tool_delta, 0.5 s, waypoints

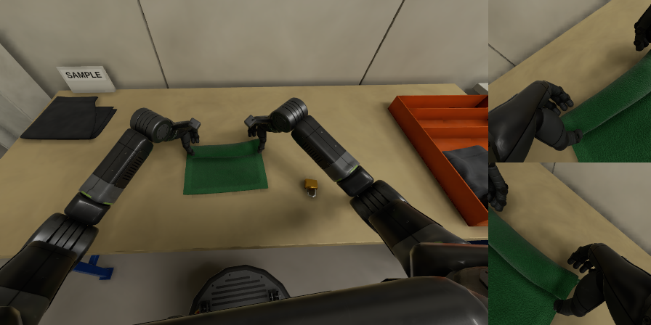R 44 540 486, -16 98 -8, -31 2 95, 69, tips 15 4 124, 21 89 125, 4 88 125, -13 86 122, -28 87 110. L -176 538 462, 18 98 -3, -4 -2 -100, 44, tips 15 -18 124, 21 -76 125, 4 -77 125, -14 -74 122, -27 -77 110. Base. Head -8 52. Camera 586, 0 81 59, 100 0 0

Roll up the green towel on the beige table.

R522501473500500500497t500501500i500499500m500499500r500502500l500502499 L505516474500500500498t501499500i501500500m500501500r501498500l500500500 B500500500
